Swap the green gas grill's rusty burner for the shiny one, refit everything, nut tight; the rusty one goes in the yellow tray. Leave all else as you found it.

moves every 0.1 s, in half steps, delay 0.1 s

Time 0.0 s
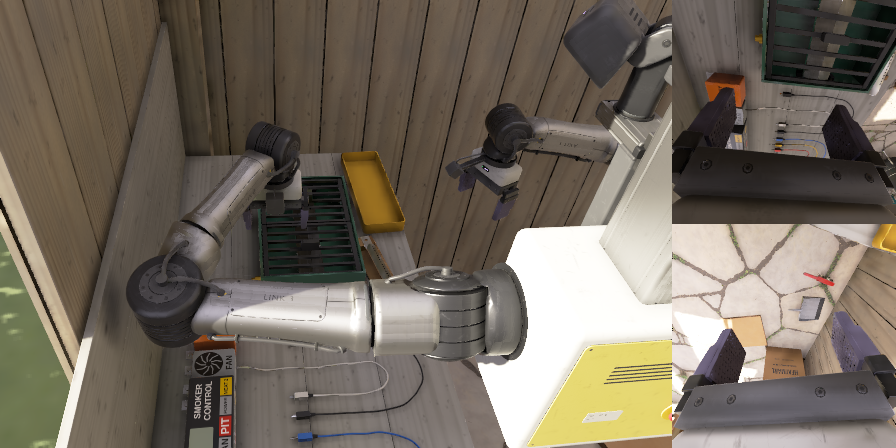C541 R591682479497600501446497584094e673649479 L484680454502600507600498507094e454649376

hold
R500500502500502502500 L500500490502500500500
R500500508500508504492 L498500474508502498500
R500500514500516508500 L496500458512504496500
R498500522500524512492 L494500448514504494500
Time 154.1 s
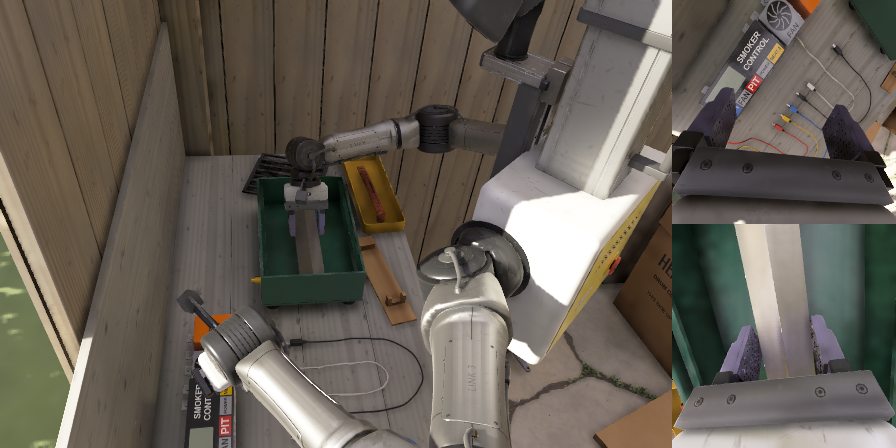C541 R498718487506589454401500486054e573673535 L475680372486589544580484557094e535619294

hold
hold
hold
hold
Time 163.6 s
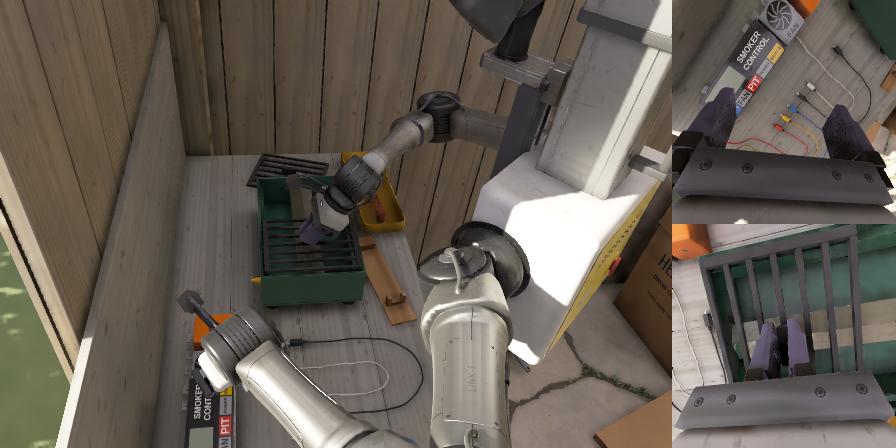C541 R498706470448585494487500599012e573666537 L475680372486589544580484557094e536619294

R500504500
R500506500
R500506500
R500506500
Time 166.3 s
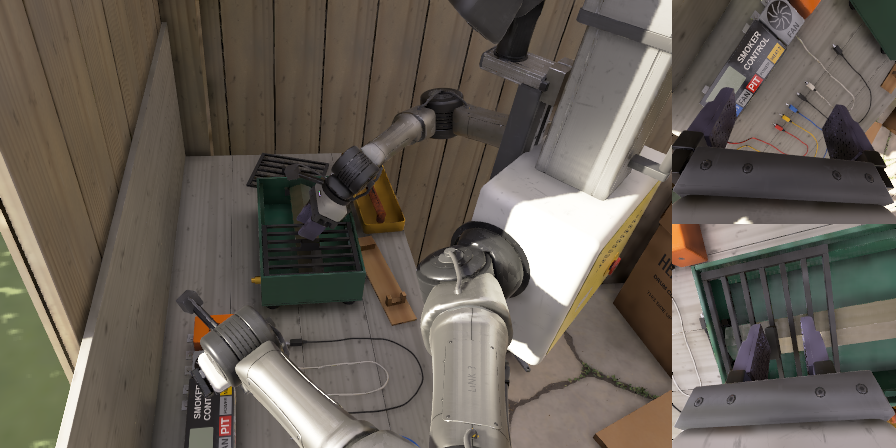C541 R497700479447585495490500600036e578662543 L475680372486589544580484557094e536619294

R483498602500510500500
R485500602500510500500
R485500602500510500500
R483500602500510500500
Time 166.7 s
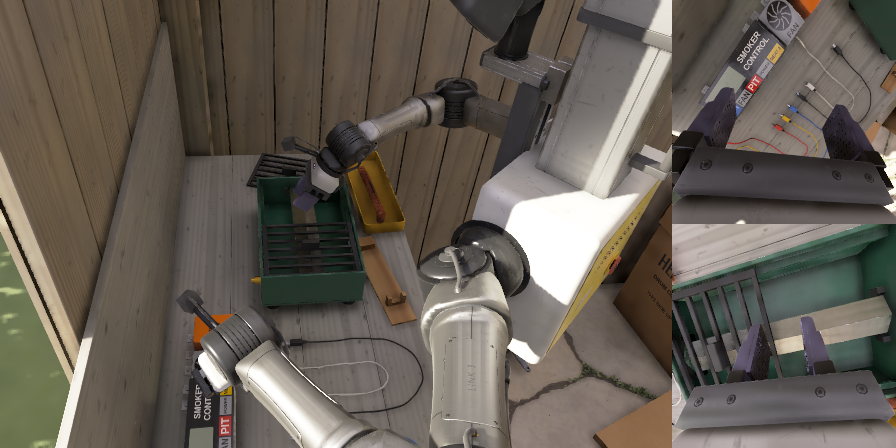C541 R493700501447585499498500600036e586661548 L475680372486589544580484557094e535619294

R483500602500508500500
R485500602500508500500
R485500602500510500500
R483500602500510502500e510490508
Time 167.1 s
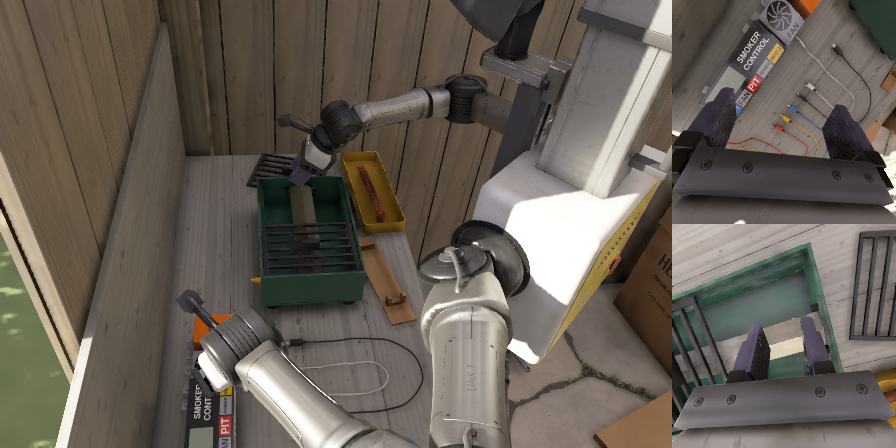C541 R489700524447585502504501600036e590660551 L475680372486589544580484557094e535619294

R483500602502510502500
R485500604502510500500
R485500602500510500500
R485504600500510500500
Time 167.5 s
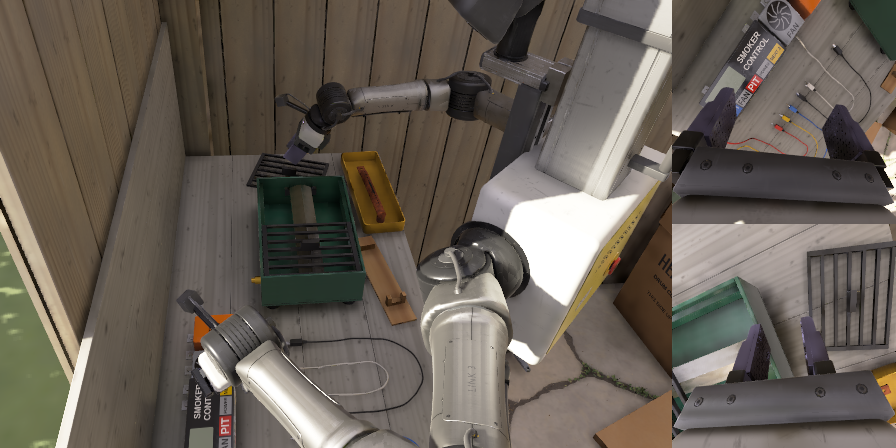C541 R485700546447585506511500599036e591658552 L475680372486589544580484557094e536619294

R485520596500510500500
R485538588502508500500
R488560568502506500500
R492574550
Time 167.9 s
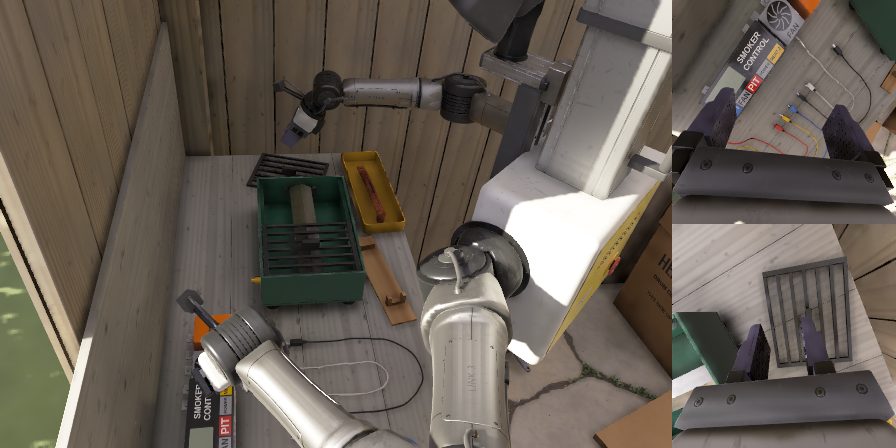C541 R482706566448585509518500598036e586662548 L475680372486589544580484557094e536619294

R496566528
R498546514
R498522504
hold
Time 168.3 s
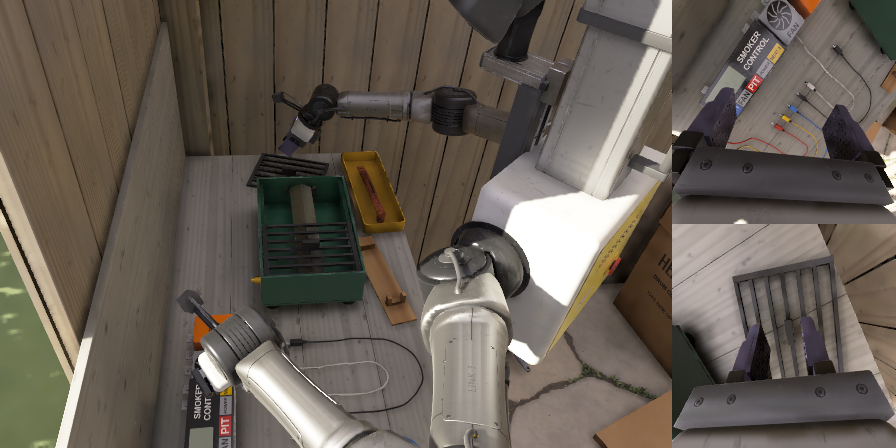C541 R481718572448585510519500598036e583667545 L475680372486589544580484557094e536619294

hold
hold
R498514500
R498530500
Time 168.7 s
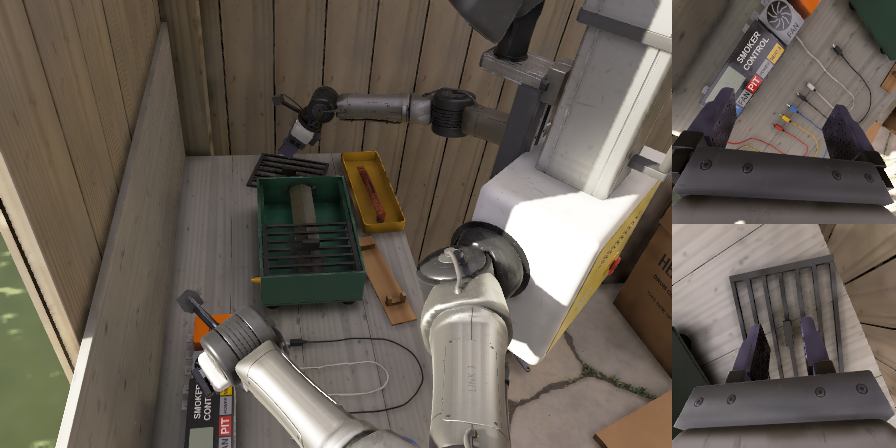C541 R481719572448585510519500598036e583668545 L475680372486589544580484557094e536619294

R500546498500498500500
R500554498
R500550500
R500538500
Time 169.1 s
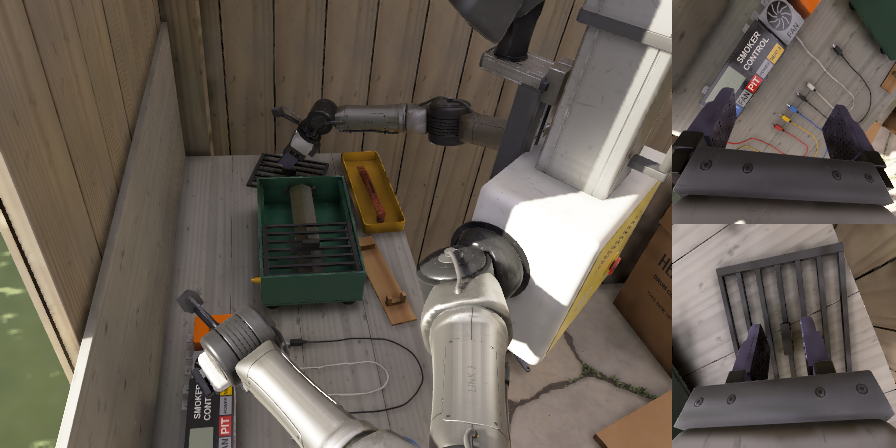C541 R481730572448585510518500598036e580673541 L475680372486589544580484557094e536619294

R500530500
R500526500
R500516500
hold
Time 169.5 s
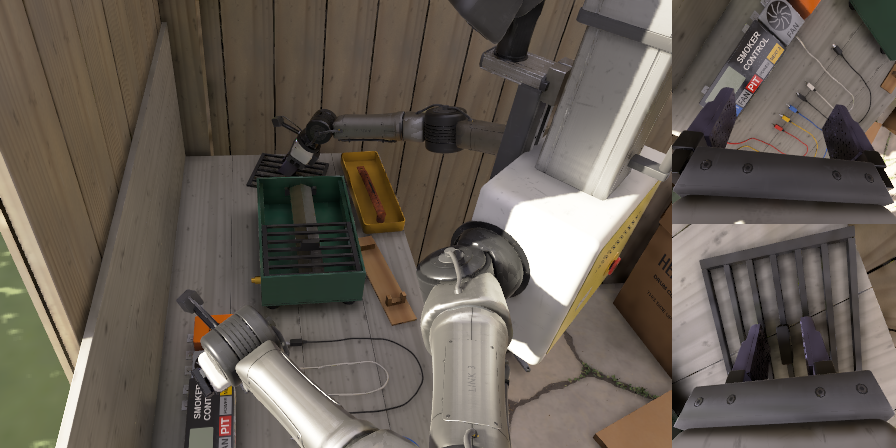C541 R481735572448585510518500598036e579676539 L475680372486589544580484557094e536619294

hold
R500498502500500500464
R500500500
hold
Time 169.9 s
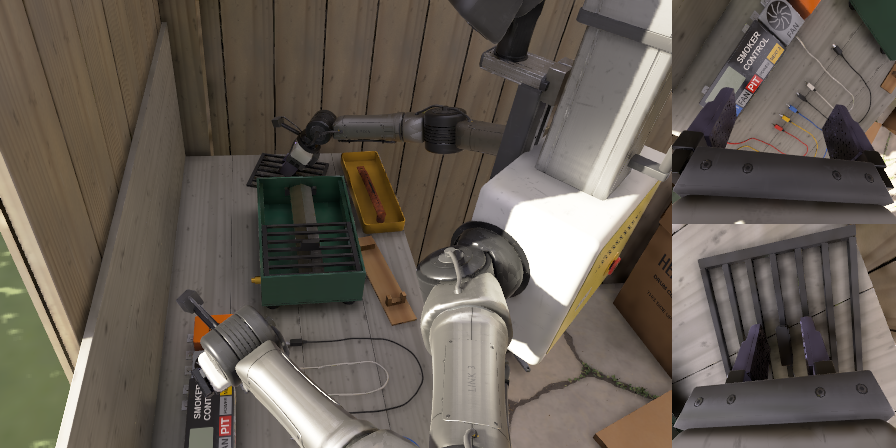C541 R481735572448585510518500598035e579676539 L475680372486589544580484557094e536619294

hold
hold
hold
hold
